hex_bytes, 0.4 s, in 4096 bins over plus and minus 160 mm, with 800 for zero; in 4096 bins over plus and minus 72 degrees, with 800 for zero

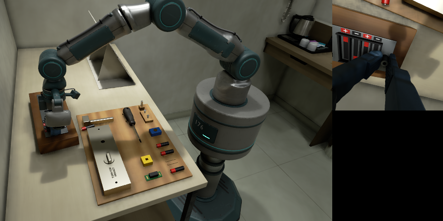R -324 594 631, -9 99 -8, 45 -3 -89, 12. Base. Camera 658, 7 59 80, 99 -11 0

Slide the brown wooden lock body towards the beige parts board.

7E1A9681C7FB7FD810FFF800800800
